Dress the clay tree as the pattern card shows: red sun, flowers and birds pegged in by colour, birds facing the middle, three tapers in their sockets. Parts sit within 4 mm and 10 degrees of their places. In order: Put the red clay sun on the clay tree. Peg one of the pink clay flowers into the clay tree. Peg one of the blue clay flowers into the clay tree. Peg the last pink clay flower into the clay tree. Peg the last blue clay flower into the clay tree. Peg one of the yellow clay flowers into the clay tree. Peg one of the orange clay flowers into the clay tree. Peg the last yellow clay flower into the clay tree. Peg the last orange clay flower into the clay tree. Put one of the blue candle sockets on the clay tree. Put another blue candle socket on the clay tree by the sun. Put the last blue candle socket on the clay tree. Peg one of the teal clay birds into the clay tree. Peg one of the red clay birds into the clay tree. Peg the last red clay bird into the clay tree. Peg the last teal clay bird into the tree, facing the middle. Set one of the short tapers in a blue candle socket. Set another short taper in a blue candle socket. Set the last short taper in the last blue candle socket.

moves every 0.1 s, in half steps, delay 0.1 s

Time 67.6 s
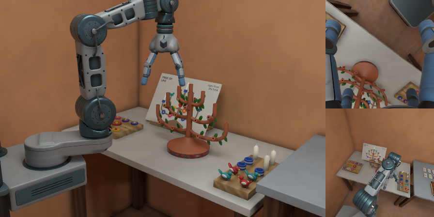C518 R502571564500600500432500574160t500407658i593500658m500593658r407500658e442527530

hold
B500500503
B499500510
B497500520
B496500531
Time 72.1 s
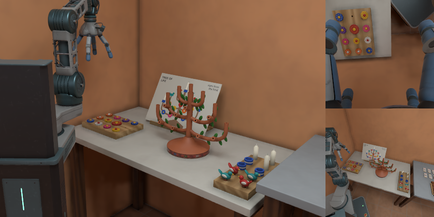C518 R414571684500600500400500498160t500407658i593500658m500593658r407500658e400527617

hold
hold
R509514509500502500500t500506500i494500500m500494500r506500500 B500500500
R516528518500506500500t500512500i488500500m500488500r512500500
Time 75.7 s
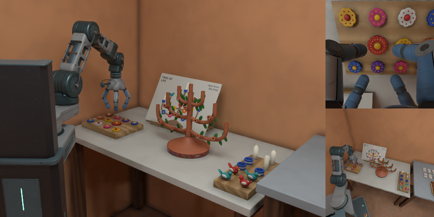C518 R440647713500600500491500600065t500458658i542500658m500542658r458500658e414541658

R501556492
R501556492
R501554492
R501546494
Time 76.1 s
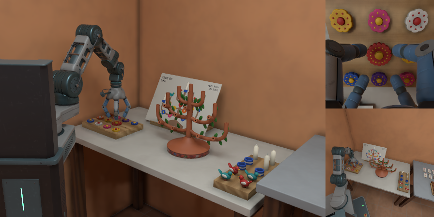C518 R440659711500600500491500600065t500458658i542500658m500542658r458500658e416545662

R501536496
R500526500
R500518500
R500512500
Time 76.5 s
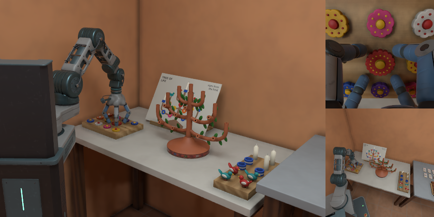C518 R440667711500600500491500600065t500458658i542500658m500542658r458500658e418550666

R500508500
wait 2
Rt500505500i495500500m500495500r505500500
hold
Rt500506500i495500500m500495500r505500500
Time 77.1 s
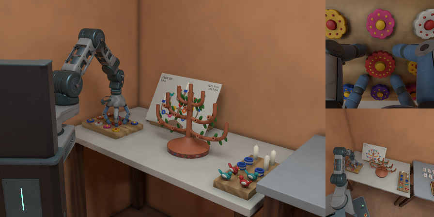C518 R440668711500600500491500600062t500459658i540500658m500541658r460500658e419550666

Rt500506500i495500500m500495500r505500500
Rt500505500i495500500m500495500r505500500
Rt500506500i495500500m500495500r505500500
Rt500501500i499500500m500499500r501500500
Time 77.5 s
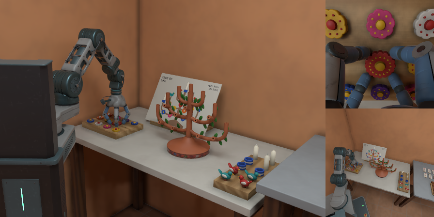C518 R440668711500600500491500600052t500465658i536500658m500536658r465500658e418550666

Rt500505498i492500497m500492497r507500497
Rt500510496i485500494m500485494r515500494
Rt500513495i480500492m500480492r519500492
R500496500m500481493
R500480500
R500466500
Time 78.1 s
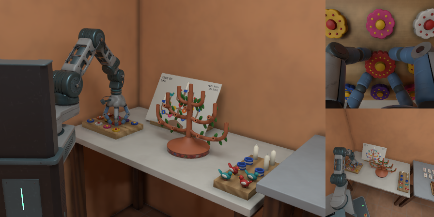C518 R440667711500600500491500600049t500467657i534500657m500535657r467500657e418550666

R498462500
R505462495
R514462486
R524456469505500497500
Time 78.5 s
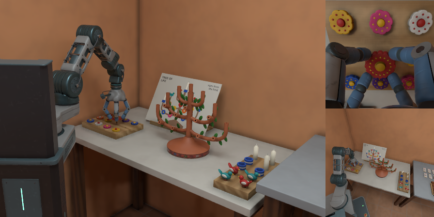C518 R441658709500600500491500600049t500467657i534500657m500535657r467500657e417545661

R533446450509500491500
R539438435516500488500
R540438427520500485500
R541444421521500481500
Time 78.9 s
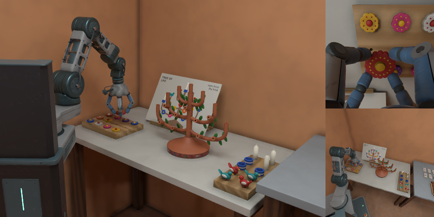C518 R449646697509599512491489599049t500467657i534500657m500535657r467500657e414533644

R540448417521500481500
R540450415521500481500
R538452412523500481500
R532464430518500484500e449496428
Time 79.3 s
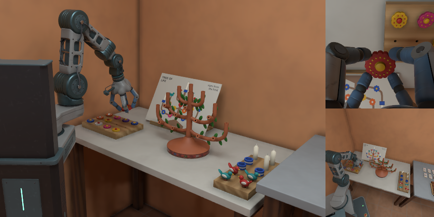C518 R457636681522594526488476596049t500467657i534500657m500535657r467500657e408528626

R520478456511502491500e445500488
R511488477505502495500e451500521
R509490479503500494500e463500517
R509490477505500495500e475500507
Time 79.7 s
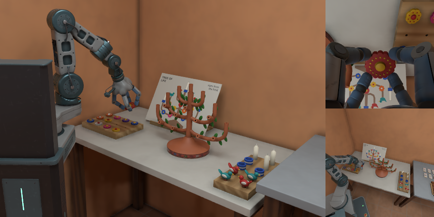C518 R461631672528590534487469594049t500467657i534500657m500535657r467500657e397527619

R511492477505500497500e481500505
R511492479505502497500e482500510
R509490481505502497500e485500508
R509490477505500495500e487500506
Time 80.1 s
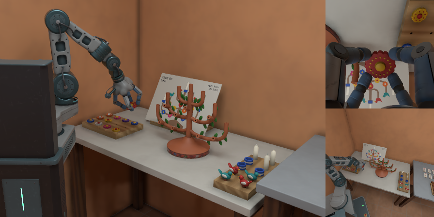C518 R464629668531587537486466593049t500467657i534500657m500535657r467500657e392527621

R519486462509500491500e486500510
R528478443514500488500e492500511
R537472426518500484500e509500507
R546470418521500483500e535500497
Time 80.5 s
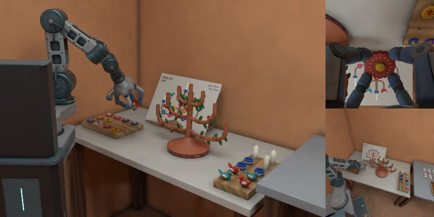C518 R469624656539580546482458589049t500467657i534500657m500535657r467500657e390527623

R555470413523502481500e560504476
R559474413525502481500e573510452
R562478416525500479500e580518432
R570480421523500479500
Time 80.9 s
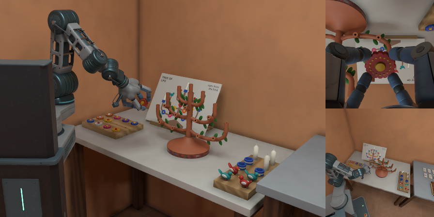C518 R480618640548567557476447582049t500467657i534500657m500535657r467500657e400528618

R577482426523502481500
R584486435523502483500
R588490448521500483500
R590492462516500486500
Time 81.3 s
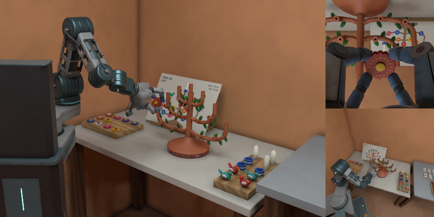C518 R497614626556550566469439573049t500467657i534500657m500535657r467500657e418534601

R584496477509500493500t500511496i481501493m501481493r517501494
R563500495505502497500
R542502504502502498500
R518500504
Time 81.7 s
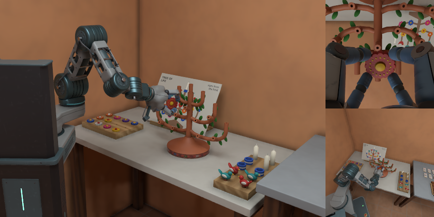C518 R513613622558542569465436569049t500467657i534500657m500535657r467500657e434541591

hold
R500500500
hold
R505502505
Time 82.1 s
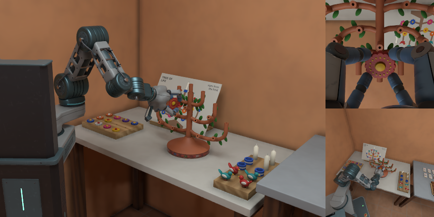C518 R514613622559542569465436569049t500467657i534500657m500535657r467500657e434541591

R516510518
R524516530
R528518532500498500500
R524518530i481501493m501481493r517501494
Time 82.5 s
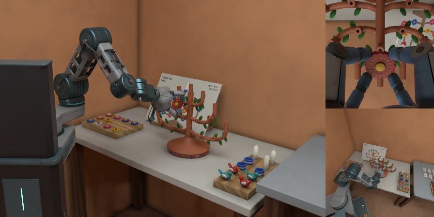C518 R518616627558542570465436568049t500467657i534500657m500535657r467500657e438543592

R521514523i481501493m501481493r517501494
R515510520i481501493m501481493r517501494
R512508516i481501493m501481493r517501494
R510508514i481501493m501481493r517501494
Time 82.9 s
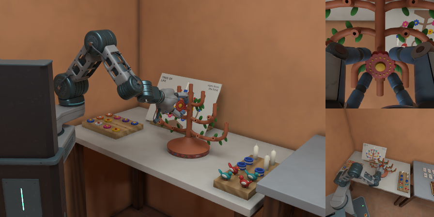C518 R522619631558542570465436568049t500467657i534500657m500535657r467500657e441545594

R512508514i481501493m501481493r517501494
R512508514i481501493m501481493r517501494
R512508514i481501493m501481493r517501494
R512508516i481501493m501481493r517501494
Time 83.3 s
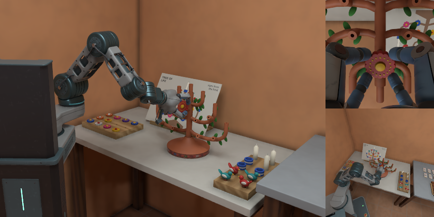C518 R525621634558542570465436568049t500467657i534500657m500535657r467500657e444547595

R511508512i481502493m501481493r517502494
R507504507i481502493m501481493r517502494
R504502503i481502493m501481493r517502494
Ri481502493m501481493r517502494
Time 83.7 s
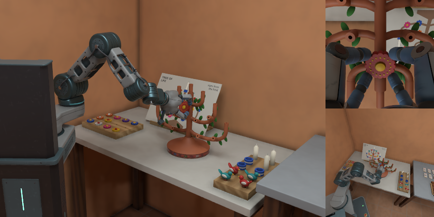C518 R527622636558542570465436568050t500466657i535500657m500536657r466500657e445548596

Ri481502493m501481493r517502494
Ri481502493m501481493r517502494
Rt500506498i488501496m501488496r511501497
Rt500501500i498500500m500498500r502500500
Rt500498500i502500500m500502500r498500500
Rt500496500i504500500m500504500r496500500
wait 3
Rt500499500
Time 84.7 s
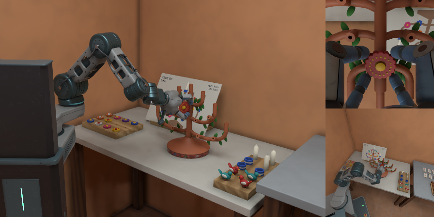C518 R527622636558542570465436568057t500463657i539500657m500539657r462500657e445548596

R495496495t500497500i502500500m500502500r497500500
R486490484
R473486476
R460490480500500502500
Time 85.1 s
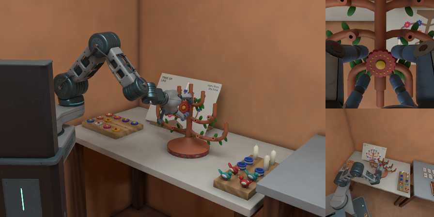C518 R525621635558542569465436568061t500460657i540500657m500540657r461500657e444547595

R445496492497500504500
R423500505491498509500
R405502517484498514500
R395504528477500519500
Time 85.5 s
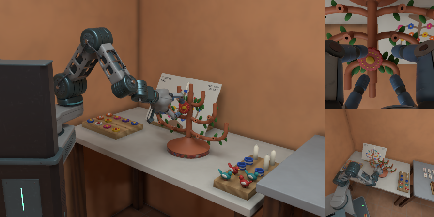C518 R511620633556548567468438571062t500460657i541500657m500541657r459500657e430539599

R395506540475500521500t500504500i495500500m500495500r505500500
R400510549473498522500
R405514557473498522500r504500500
R410516564473500522500t500502500i495500499m500495499r505500499
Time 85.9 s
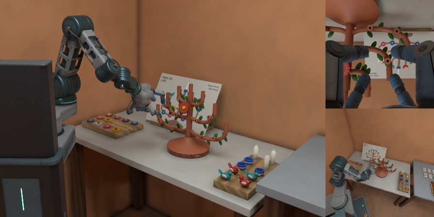C518 R489622642548567557476447582055t500463657i537500657m500537657r463500657e408530615

R414518569473500522500i499500500m500499500r501500500
R417520573473500522500t500502500i496500499m500496499r504500499
R423522576473500522500t500500501i501500501m500501501r499500501
R425526576473500522500
